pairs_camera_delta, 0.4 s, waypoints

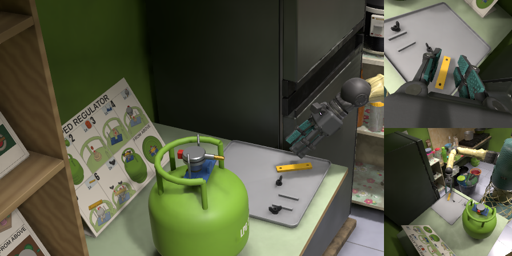R 315 51 1915, -68 66 31, -13 -53 84, 40. Camera 1167, -7 -85 -53

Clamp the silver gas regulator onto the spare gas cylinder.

position x=+2 y=+50 z=+33 rotation rx=-0.8 ry=+2.0 rz=+1.5
